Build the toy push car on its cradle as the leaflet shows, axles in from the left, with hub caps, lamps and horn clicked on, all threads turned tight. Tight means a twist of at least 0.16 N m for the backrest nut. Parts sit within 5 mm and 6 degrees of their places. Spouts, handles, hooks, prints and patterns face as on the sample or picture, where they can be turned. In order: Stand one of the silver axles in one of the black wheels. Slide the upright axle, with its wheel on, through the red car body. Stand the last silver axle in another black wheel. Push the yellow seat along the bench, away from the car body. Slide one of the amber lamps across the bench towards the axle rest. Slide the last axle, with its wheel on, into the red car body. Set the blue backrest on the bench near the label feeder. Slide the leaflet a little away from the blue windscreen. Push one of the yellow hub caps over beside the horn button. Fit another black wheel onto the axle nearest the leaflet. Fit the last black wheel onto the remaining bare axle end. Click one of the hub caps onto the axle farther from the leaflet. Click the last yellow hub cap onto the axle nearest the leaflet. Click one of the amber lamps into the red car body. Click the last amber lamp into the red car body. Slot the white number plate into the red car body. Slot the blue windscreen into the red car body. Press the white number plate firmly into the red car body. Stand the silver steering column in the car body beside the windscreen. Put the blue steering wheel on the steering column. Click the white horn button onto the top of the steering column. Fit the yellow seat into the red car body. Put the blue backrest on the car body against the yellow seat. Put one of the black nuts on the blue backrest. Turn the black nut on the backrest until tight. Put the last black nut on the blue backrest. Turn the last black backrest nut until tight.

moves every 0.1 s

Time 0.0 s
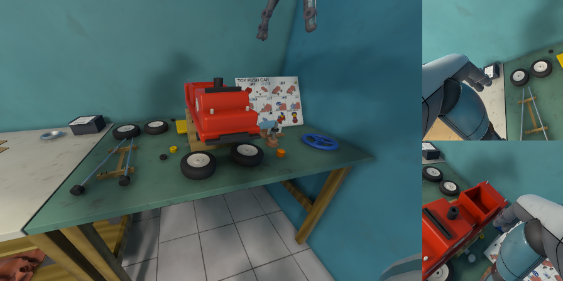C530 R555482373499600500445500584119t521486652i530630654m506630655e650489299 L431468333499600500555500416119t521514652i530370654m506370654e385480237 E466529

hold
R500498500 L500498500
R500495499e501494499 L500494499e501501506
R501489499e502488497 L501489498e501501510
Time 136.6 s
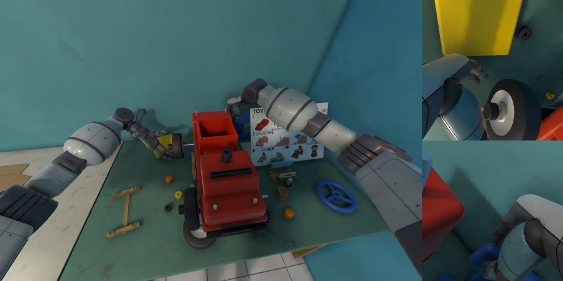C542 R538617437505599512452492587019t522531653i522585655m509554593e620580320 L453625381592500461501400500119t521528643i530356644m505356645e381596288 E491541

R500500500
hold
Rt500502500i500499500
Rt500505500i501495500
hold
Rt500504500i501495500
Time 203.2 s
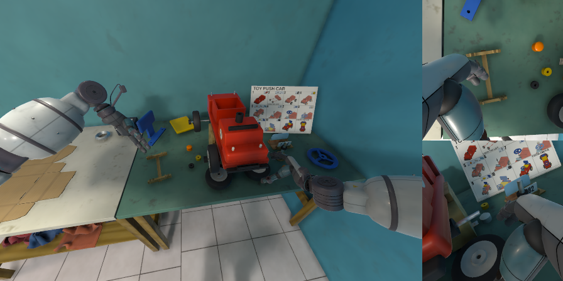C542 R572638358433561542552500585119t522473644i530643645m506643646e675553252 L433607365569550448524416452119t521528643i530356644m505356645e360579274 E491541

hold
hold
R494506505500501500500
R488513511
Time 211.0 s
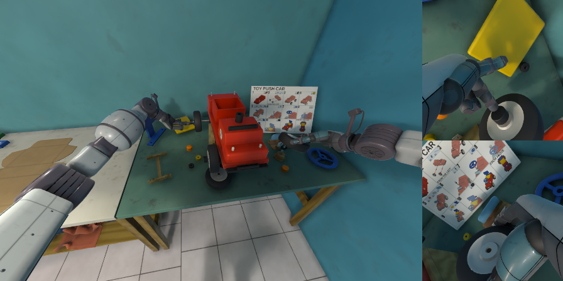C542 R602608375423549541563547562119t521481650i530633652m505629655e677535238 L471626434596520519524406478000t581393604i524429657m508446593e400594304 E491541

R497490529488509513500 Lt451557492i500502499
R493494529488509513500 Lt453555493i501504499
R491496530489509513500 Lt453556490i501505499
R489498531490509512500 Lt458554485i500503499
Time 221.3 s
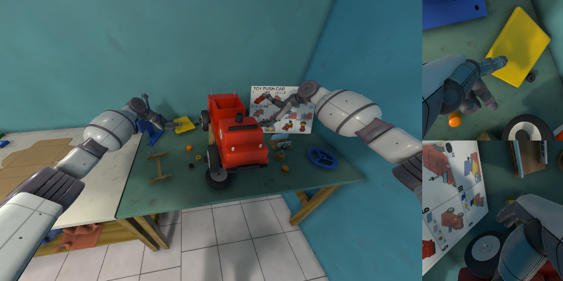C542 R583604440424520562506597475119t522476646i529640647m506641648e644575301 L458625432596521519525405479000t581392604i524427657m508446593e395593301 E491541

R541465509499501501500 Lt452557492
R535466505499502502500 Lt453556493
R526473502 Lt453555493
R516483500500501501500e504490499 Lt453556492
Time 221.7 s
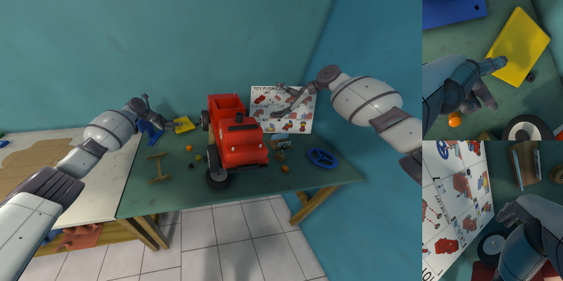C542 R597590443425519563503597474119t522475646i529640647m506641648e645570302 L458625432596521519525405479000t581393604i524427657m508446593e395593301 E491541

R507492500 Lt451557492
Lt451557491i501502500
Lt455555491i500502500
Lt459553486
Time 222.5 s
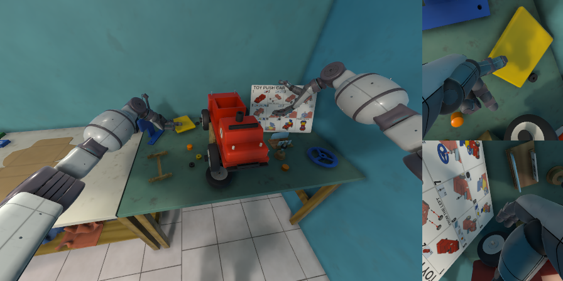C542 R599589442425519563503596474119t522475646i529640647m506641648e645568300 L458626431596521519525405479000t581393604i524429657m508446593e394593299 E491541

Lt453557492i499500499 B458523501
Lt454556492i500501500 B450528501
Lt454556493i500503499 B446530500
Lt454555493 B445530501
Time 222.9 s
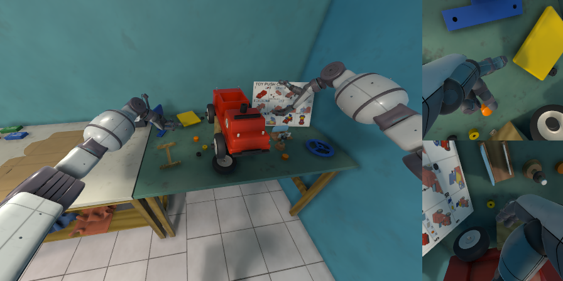C542 R599588443425519563503597474119t522475646i529640647m506641648e646568303 L458625432596521519524405479000t581392604i523426657m508446593e395593301 E491541

Lt454555493i500503499 B447529501
Lt452557492i500499499 B453526501
Lt452557491 B461522500
Lt453555493 B472516500
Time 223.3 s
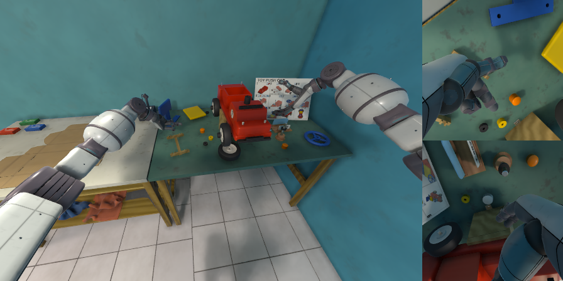C541 R599587443425519563503597475119t522475646i529640647m506641648e646568303 L458625432596520519524405478000t581393604i524429656m508446593e395593302 E491541

Lt453555493 B484509500
Lt453556492
Lt451557492
Lt451557492
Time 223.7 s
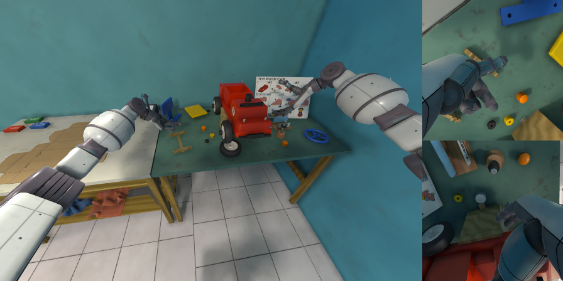C542 R599588443425519563503597474119t522475646i529640647m506641648e646568302 L458625432596521519525405479000t581393604i524429657m508446593e395593301 E491541

Lt453556493
Lt453555493
Lt452556492
Lt451557492
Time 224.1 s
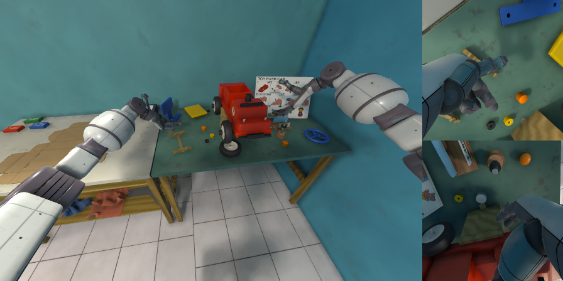C542 R599588443425519563503597474119t522475646i529640647m506641648e646568303 L458625432596521519524405479000t581393604i524429657m508446593e395593301 E491541

Lt451557491i500499500
Lt452556493
Lt451557492
R499499498t500498499i500502499m500501499 Lt454554491
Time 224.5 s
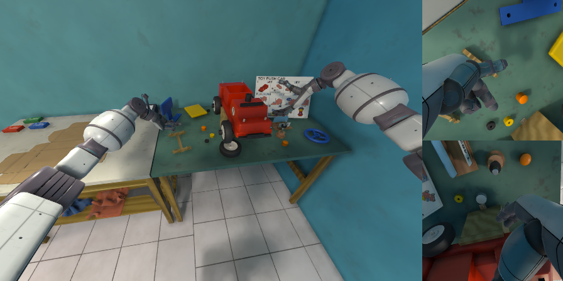C542 R599588443425519563503597474119t522475646i529640647m506641648e646568302 L458626432596521519525405479000t576395610i524428657m508446593e395593300 E491541

R498502490502498497500t500497498i500503498m500502498 Lt459552487i500500499
R496506480504496494500 Lt460553484i499501499
R494509468507494491500 Lt462552485i499501499
R491510460509492488500 Lt460553484
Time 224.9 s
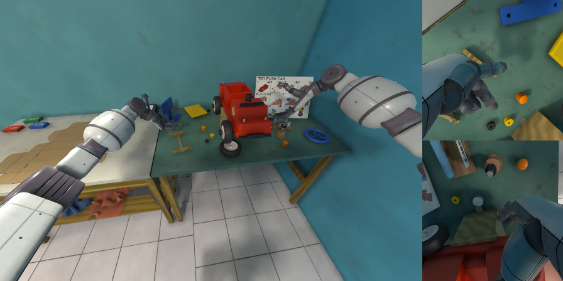C542 R597591435424522561512597480119t522473644i530643646m506643647e652568295 L458626432596521519524405479000t576395610i524427657m508446593e395593300 E491541

R489512456510491487500 Lt461551487i498501499
R488514457511490486500 Lt456555491
R486517459511491486500 Lt454556492i498500499
R484518461510492486500 Lt454556492
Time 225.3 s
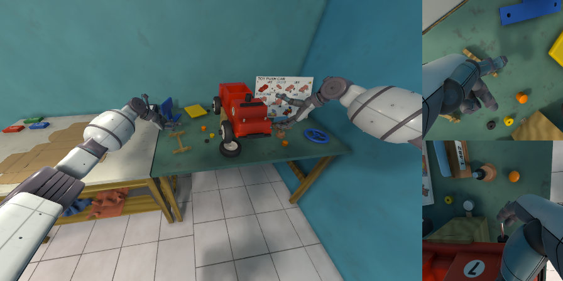C542 R592597417422528555533594498119t522473644i530643646m506643646e662566279 L458625432596521519524405479000t581393604i524429657m508446593e395593301 E491541

R483520464510493486500 Lt455555493
R482521466511494486500 Lt455555493i499499499
R480522469512494486500 Lt453557492
R479522471512495486500e508494484 Lt453557492
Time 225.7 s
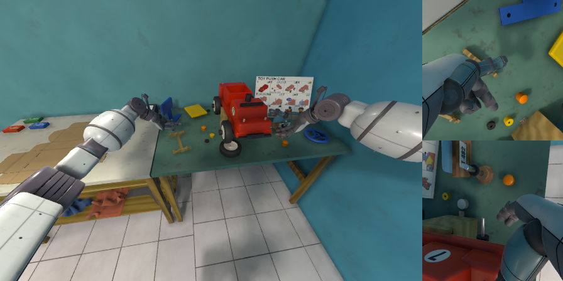C542 R585606403424536554552584517119t522473644i530643646m506643646e668562269 L458625432596521519524405479000t581393604i524429657m508446593e395593301 E491541

R479523473512495486500e506495488 Lt454555493
R478522474512495487500 Lt454555493
R478522475512494487500 Lt454555492
R478522476512494487500 Lt452557492
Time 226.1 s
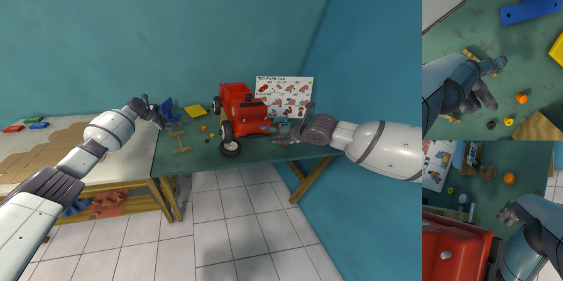C542 R576615391428541555565567535119t522473644i530643646m506643646e670562265 L458625432596521519524405479000t581393604i524429657m508446593e395593301 E491541

R478521478512494486500 Lt452557492
R477521480513494486500 Lt454555493i500499499
R477520482513494487500 Lt454555493
R477520485513495488500 Lt453556492
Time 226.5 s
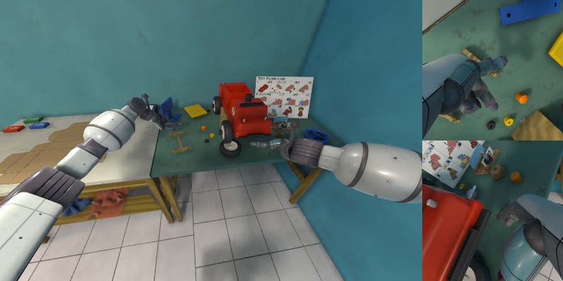C542 R567624383432545557573545551119t522473644i530643646m506643646e668568265 L458625432596521519525405479000t581393604i524429657m508446593e395593301 E491541

R476517490513495487500 Lt452557492
R476515494513495487500 Lt452557491
R476513500513495487500e486527512 Lt453555493
R476513506513495487500e484527515 Lt451557492
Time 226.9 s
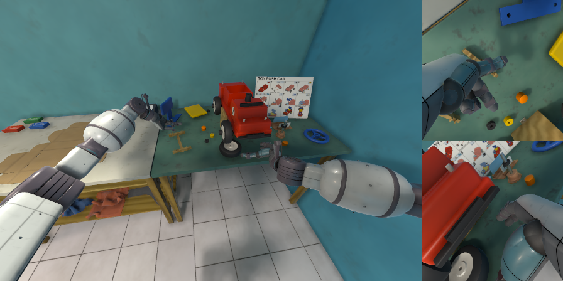C542 R557631380436547561575520563119t522473644i530643646m506643646e664580269 L458626432596521519525405479000t581393604i524429657m508446593e395593301 E491541

R476512513512496489500 Lt453555493
R476513517510497491500 Lt453556490
R477513520506498494500 Lt458554485i499500499
R479514521 Lt460553484i499500499
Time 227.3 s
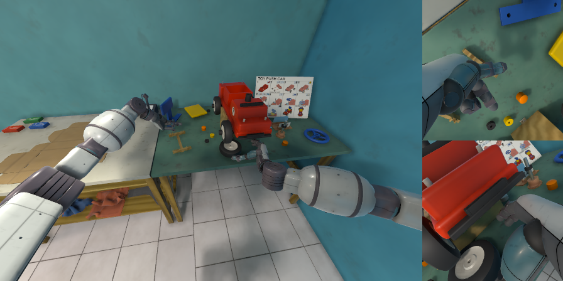C542 R547636387440547565573500568119t522473644i530643646m506643646e655591276 L458625432596521519525405479000t574396611i524428657m508446593e395593300 E491541

R484512518e481527508 Lt460553484
R488510513 Lt462551486
R493507506 Lt461553485i498501499
Lt460553487i498501499
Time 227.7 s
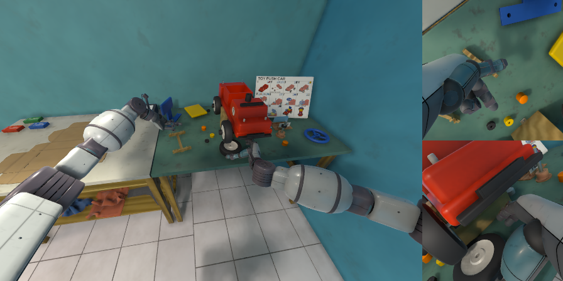C542 R541640393440547565573500568119t522473644i530643646m506643646e649600279 L458625432596521519525405479000t580393605i524428657m508446593e395593300 E491541

R500500500 Lt458553492
Lt457554494
R500500501 Lt456554494
R496504507501501501500 Lt454556492
R492509514e486517504 Lt454556492i498499499
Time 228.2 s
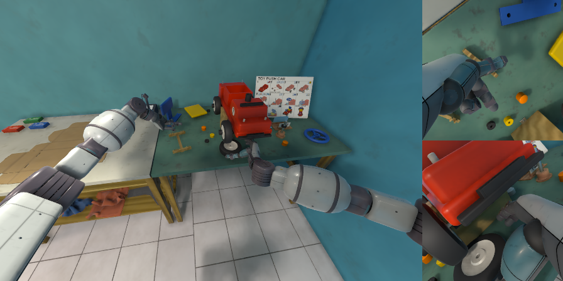C542 R541640394440546565574500568119t522473644i530643646m506643646e648601279 L458625432596521519525405479000t581393604i524429656m508446593e395593301 E491541

R488513518e480525503 Lt455555493
R487513518 Lt455555493i499499499
R488511515501501501500 Lt455555493
R490508511 Lt455555493
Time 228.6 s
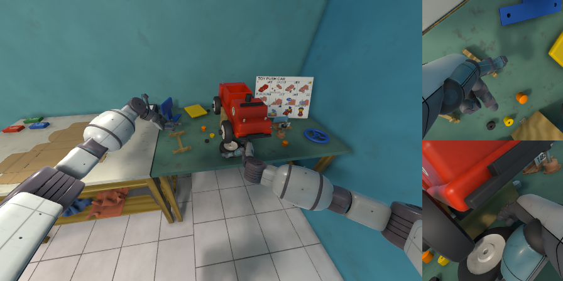C542 R536645402440545566574500567119t522473644i530643646m506643646e640609281 L458626432596521519525405479000t581393604i524429656m508446593e395593300 E491541

R494505506 Lt453557492
Lt453557492
Lt454555493
Lt454555493
Rt500501501i500497502m500499501 Lt454556492
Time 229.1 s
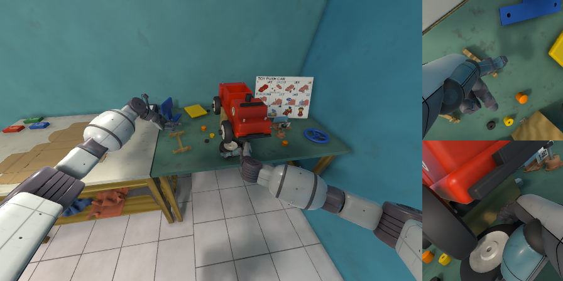C542 R534647403440545566574500567119t522473644i530643646m506643646e638611282 L458625432596521519525405479000t581393604i524429656m508446593e395593301 E491541

Rt500505503i500493504m500495503 Lt452557492i500499500
Lt452557492
Ri500494503m500495503 Lt453555493
Rt500502501i500495503m500496503 Lt453555493
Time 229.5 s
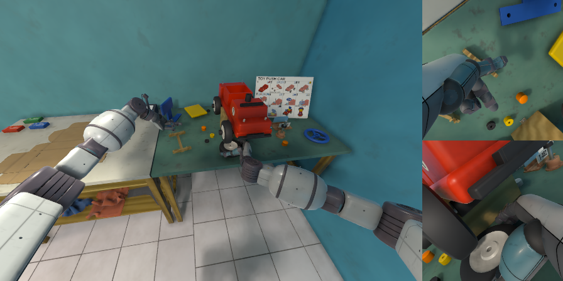C542 R534647403440545566574500567119t521477646i529637649m506639649e638611282 L458625432596521519525405479000t581393604i524429656m508446593e395593301 E491541

Rt500501501m500496503 Lt453556492
Rt500501501i500496503m500495503 Lt451557492
Rt500503502i501500500m500495503 Lt451557491
Rt500505503m500495502 Lt455555491
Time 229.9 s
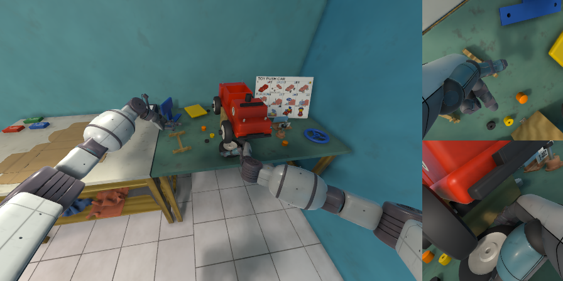C542 R534647403440545566574500567119t521478648i530634652m506633653e638611282 L458625432596521519525405479000t576395610i524428657m508446593e395593301 E491541

Rt500501500m500495501 Lt459553486i499500499
Rm500495500 Lt460552487
Rt500505501i499497501m500499500 Lt457554491
Rt500515505i499491503m500497501 Lt456554493i498500499
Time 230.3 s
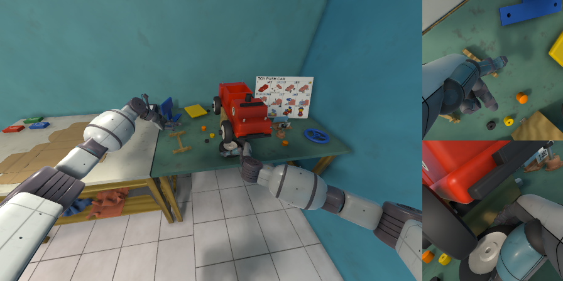C542 R534647403440545566574500567119t521479648i530634651m506629654e638611282 L458625432596521519525405479000t581393604i524429657m508446593e395593301 E491541

Rt500524506i499486504m500494501 Lt454556492
Rt500525505i500485504m500491501 Lt453556492i499499499
Rm500490501 Lt455555492
Rt500522504i499484504 Lt454555493
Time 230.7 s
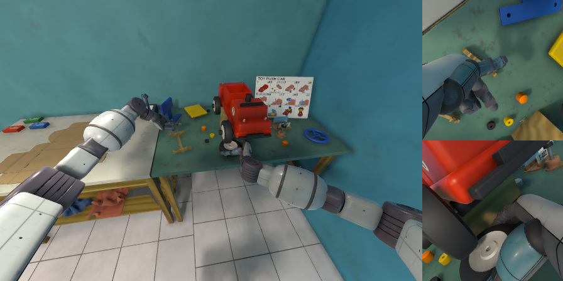C542 R534647403440545566574500567119t522485650i530632652m506631654e638611282 L458625432596521519525405479000t581393604i524429656m508446593e395593301 E491541

Rt499521504m500488502 Lt455555493
Lt454555493
R500500499 L501500499t452557492
R498497492 L509500495t452557491
R495493483 L520500490t454555493
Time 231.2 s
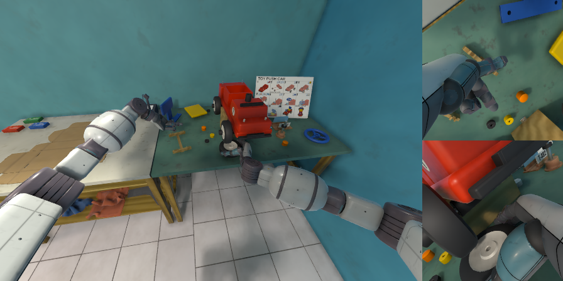C542 R534646401440545566574500567119t522485651i530633652m506632654e639611282 L460626430596521519525405479000t581393604i524429656m508446593e394593300 E491541

R491493473e505499494 L533500483t454555493i500499500
R489496466 L541499477t454555492
R488499463 L545500475t452557492
R488500463t498520503i500482505e503506489 L547500475t452557492
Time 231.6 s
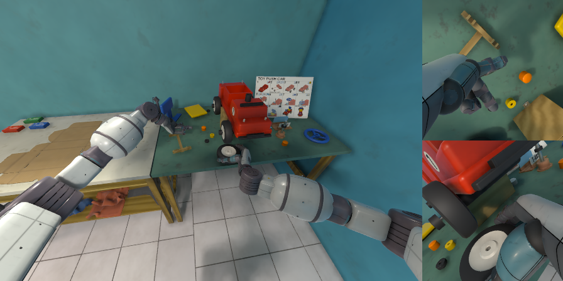C542 R529645387440545566574500567119t522485651i530633651m506632654e640613278 L477626421596521519525406479000t581393604i524429656m508446593e393599296 E491541

R488499463e503504490 L548500475t453555493
R488500463e502505490 L547501475500501500500t453555493
R488500463 L547500475t453556492
R488499464 L547501475t451557492e506508499
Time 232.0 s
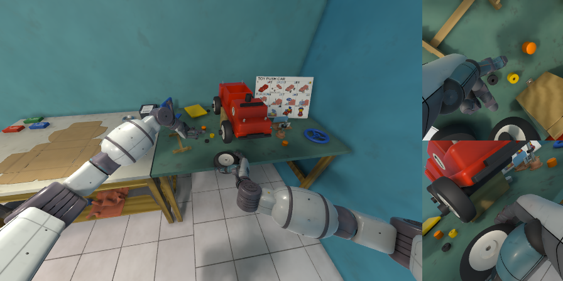C542 R525645371440545567574500567119t522486651i530634651m506633654e641615274 L497626410596521519525406479000t581393604i524429656m508446593e395603294 E491541

R491485474 L543501482t451557491e509506503
R495469486500499501500t498518503 L537499491t455555491e513503507
R498455498499500503500 L529500498t459553486i499500499
R499449504498500505500e504484513 L521500501t460552487
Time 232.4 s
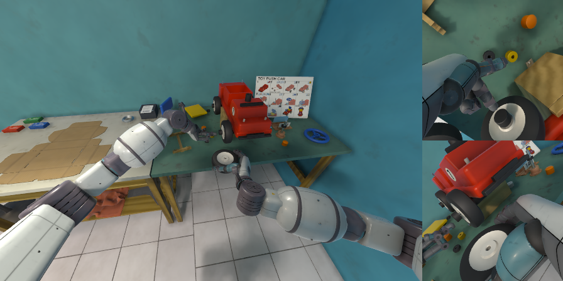C542 R522631366439544566575503567119t522486651i530634651m506633654e642614273 L511626407596521519525406478000t581393604i524429657m508446593e399605296 E491541

R499445507498500506500e504482516 L510501502t457554491
R500443507499500506500e504481517 L503500501t456554493i498500499
R502444507498500507500e503482516 Lt454556492
R503444508498501507500e503482516 Lt453556492i499500499
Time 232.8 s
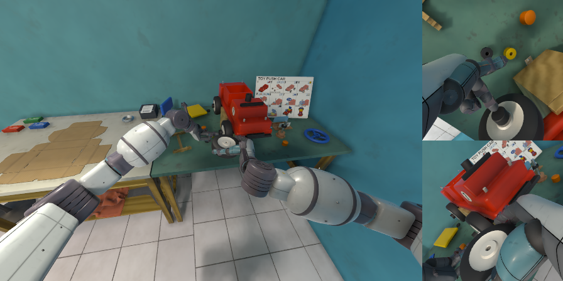C542 R523607368435540565574512566119t522486651i530634651m506633654e644606280 L513626407596521519525406478000t581393604i524429656m508446593e402605298 E491541

R505444510498501508500e503481515 Lt455555492i499499499
R508445511498501509500e504480513 Lt454555493
R511446512498501509500t497518503i500480505m501486502e506479512 Lt454555493
R514447513498502510500e507478510 Lt454555493
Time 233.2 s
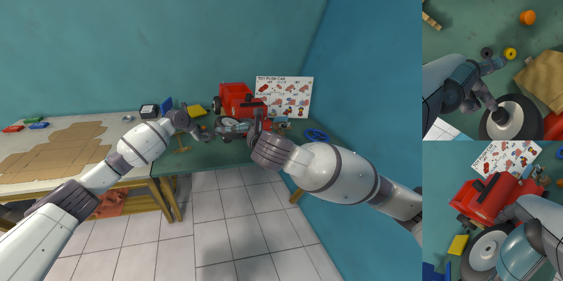C542 R526584373432533565573523565119t521485651i530634651m506633654e645598286 L513626407596521519525406479000t581393604i524429656m508446593e401605297 E491541

R520451516497502512500e511476503 Lt452557492
R526456520496502514500 Lt452557491
R535468523496503515500e514494485 Lt454555493
R542481525495504516500e508515476 Lt454555493i500499500
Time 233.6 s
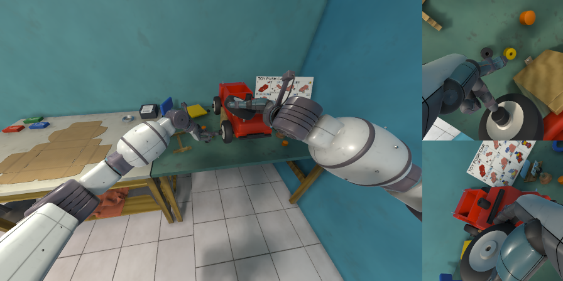C542 R538568381428523566568542560119t520485651i531633652m507632654e650591285 L513626407596521519525406479000t581393604i524429656m508446593e402605298 E491541

R548494527495504516500e503529470 Lt454555492
R550501529495504516500t500518503i498481505e505523471 Lt452557492
R549506528495504516500e500524475 Lt452557492
R549504528495505516500e499519480 Lt453555493
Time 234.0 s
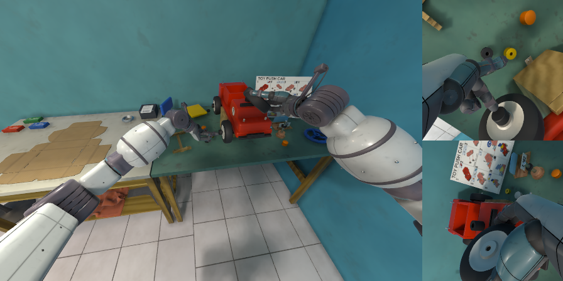C542 R559567393427511568558562553119t521485651i530634651m506632654e652601273 L513626407596521519525406478000t581393604i524429656m508446593e401605297 E491541

R549505528494505516500e501511483 Lt453555493
R549505528494505516500e504503487 Lt453556492
R548505528495505516500e503502491 Lt451557492
R548505528495505516500e501503495 Lt451557491
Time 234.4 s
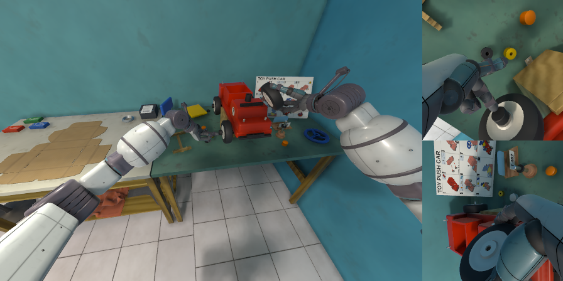C542 R579569405430500571544578544119t521485651i530634651m506633654e653603267 L513626407596521519525406479000t578394608i524429657m508446593e401605298 E491541

R547509528494505517500e498505497 Lt455555491
R545515527494504517500 Lt459553486i499500499
R540527524494504516500t499516503i499480505 Lt460552487
R535537520495503516500 Lt457554491i499500499
